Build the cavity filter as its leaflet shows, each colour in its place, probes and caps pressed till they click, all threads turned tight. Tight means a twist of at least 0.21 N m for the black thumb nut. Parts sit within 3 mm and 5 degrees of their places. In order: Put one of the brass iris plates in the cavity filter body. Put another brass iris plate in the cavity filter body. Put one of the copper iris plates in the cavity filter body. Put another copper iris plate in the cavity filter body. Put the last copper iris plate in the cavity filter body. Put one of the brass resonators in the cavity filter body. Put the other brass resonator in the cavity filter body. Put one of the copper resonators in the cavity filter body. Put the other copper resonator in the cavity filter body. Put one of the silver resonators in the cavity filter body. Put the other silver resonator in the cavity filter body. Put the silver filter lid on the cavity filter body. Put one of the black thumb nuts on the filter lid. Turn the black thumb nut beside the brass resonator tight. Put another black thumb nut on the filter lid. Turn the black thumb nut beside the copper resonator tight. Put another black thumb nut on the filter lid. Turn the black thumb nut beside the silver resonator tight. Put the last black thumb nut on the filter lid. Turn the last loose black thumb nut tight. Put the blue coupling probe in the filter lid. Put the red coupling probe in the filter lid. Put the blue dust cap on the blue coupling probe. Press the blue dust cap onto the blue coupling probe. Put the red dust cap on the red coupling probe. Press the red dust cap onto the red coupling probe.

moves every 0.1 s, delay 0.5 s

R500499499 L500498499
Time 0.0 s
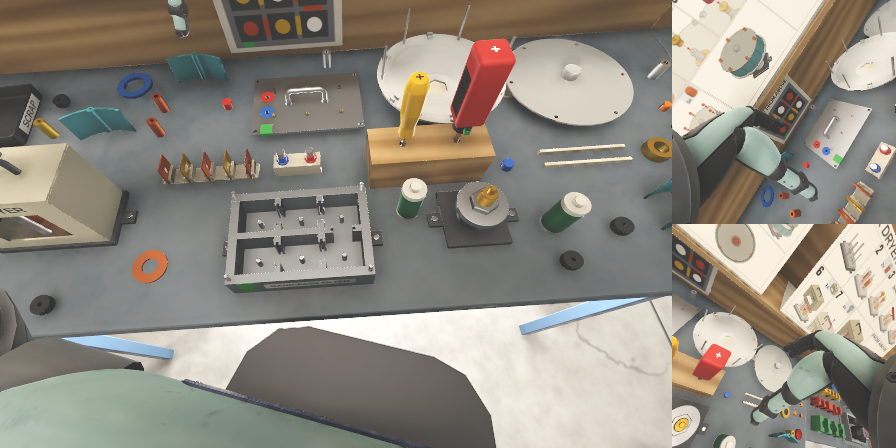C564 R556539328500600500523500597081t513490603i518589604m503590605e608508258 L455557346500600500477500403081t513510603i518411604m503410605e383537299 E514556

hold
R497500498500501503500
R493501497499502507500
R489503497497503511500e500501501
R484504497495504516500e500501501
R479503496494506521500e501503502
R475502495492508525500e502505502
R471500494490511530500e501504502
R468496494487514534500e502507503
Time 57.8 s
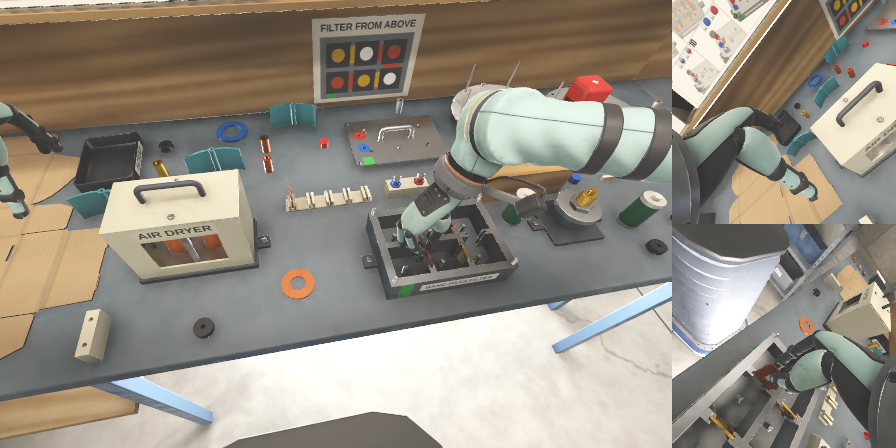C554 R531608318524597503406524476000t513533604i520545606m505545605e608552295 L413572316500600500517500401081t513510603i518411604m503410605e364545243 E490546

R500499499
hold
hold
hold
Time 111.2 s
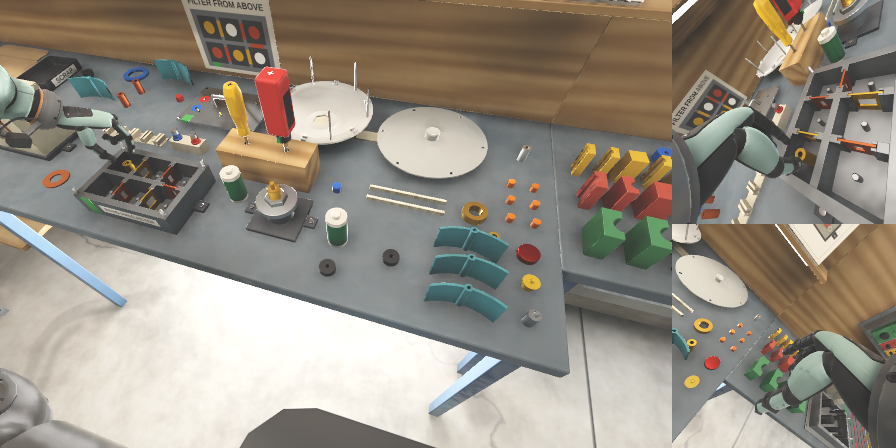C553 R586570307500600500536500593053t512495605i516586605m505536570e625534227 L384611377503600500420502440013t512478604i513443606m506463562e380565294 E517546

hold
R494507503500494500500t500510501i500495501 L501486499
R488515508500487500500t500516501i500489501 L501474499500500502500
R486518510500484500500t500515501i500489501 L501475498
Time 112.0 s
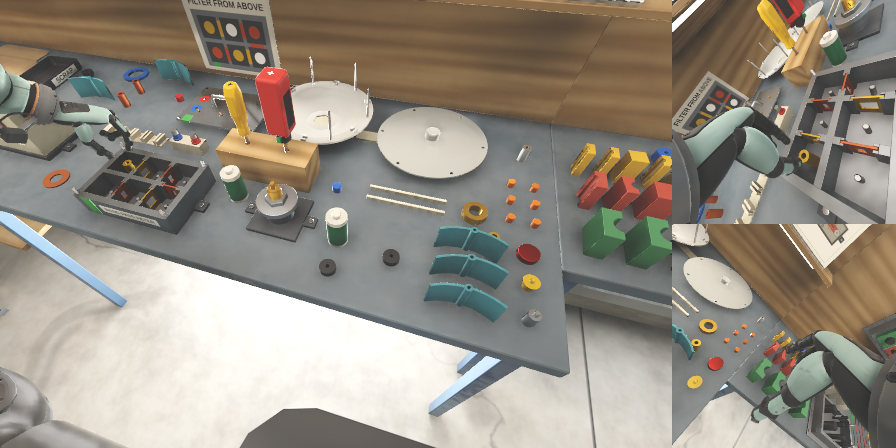C553 R584573308500600500530500595054t513494604i513586605m505536563e625535228 L384607377503600500420502440013t512478604i513443606m506463562e379564294 E517546

R486516512500484500500i500495500
R485516511501483500500t500501500i500496500
R485515510501483500500t500502500
R486515510500484500500t500501500i500497500
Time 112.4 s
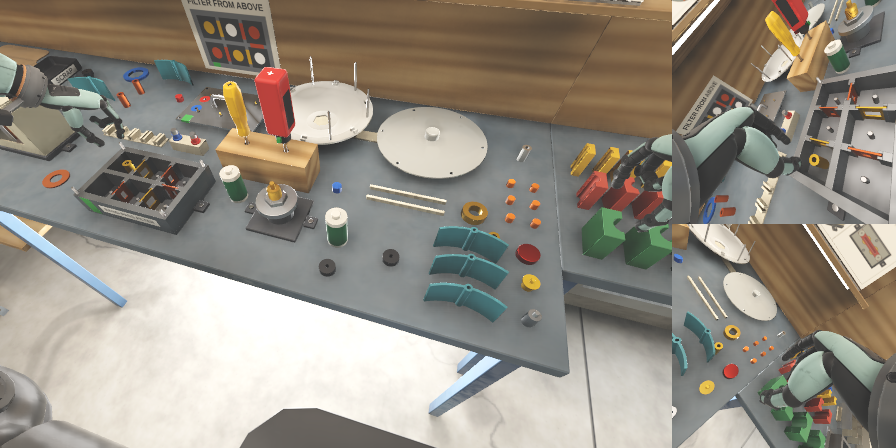C553 R577581314501600500504500600030t513511605i513570605m505536563e625541233 L384601377500600500420500440013t512478604i513443606m506463562e378560294 E517546

R486515509500484501500t500506499i500493499m500500498
R485516508501483501500t500502500i500499500m500500499
R486517507501483500500t500501500i500501500
R486517506500483500500m500500501
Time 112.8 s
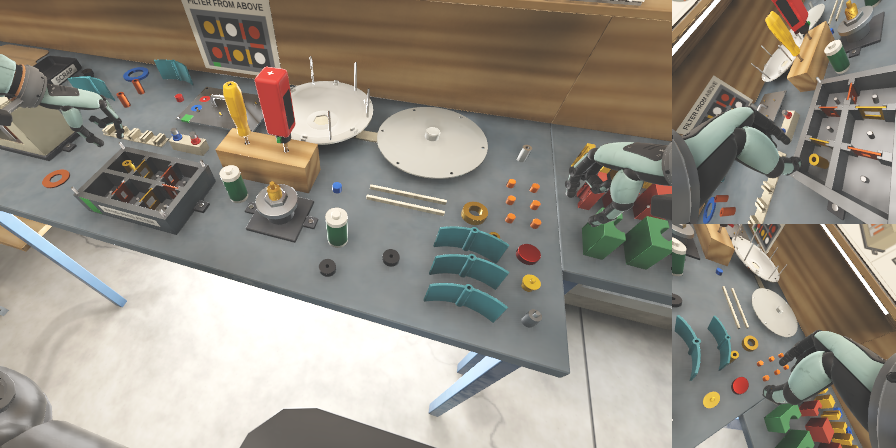C553 R570589320500600500478500598021t513516605i513562605m505536563e624549240 L384601376500600500420500440013t512478604i513443606m506463562e378560294 E517546

R486518505500483500500
R488521504501484500500
R490522503501485500500
R492518502500487500500
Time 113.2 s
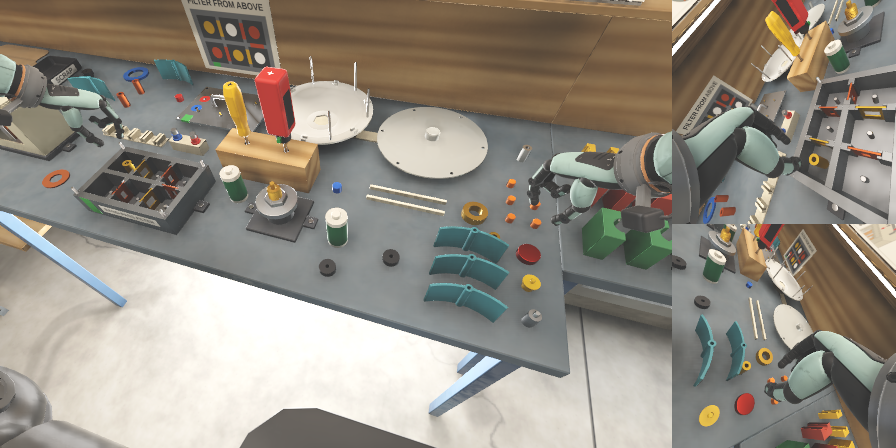C553 R563597324500600500454500589016t513519604i513558605m505536561e622556246 L384601376500600500420500440013t512478604i513443606m506463562e378560293 E517546

R495512501500491500500
R498506500
hold
hold
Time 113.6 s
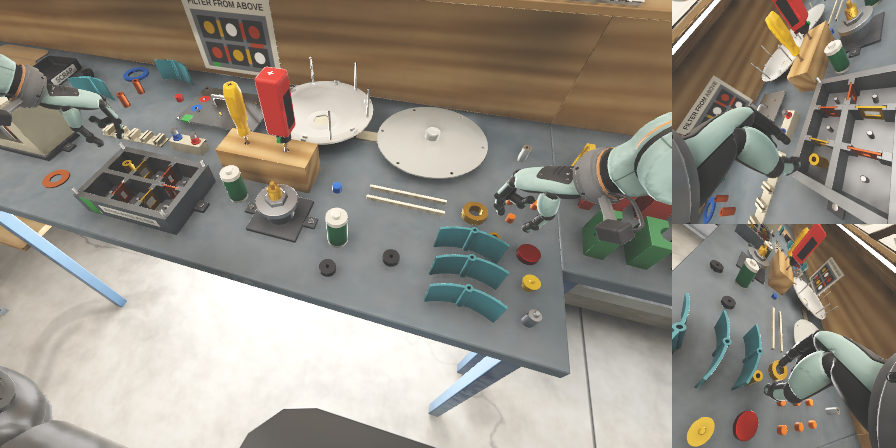C553 R558606327500600500433500574017t513518604i513560605m505536562e618564251 L384601376500600500420500440013t512478604i513443606m506463562e378560293 E517546

hold
hold
hold
R502499499
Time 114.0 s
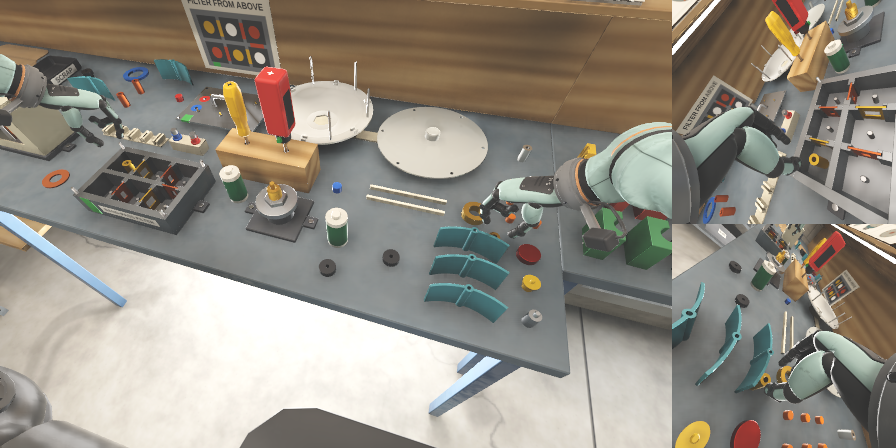C554 R555611328500600500425500566018t513518604i513560605m505536562e615569253 L384601376500600500420500440013t512478604i513443606m506463562e378560293 E517546

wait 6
R500504499500499500500
R501511499
R501513498
R500512498
R500510498
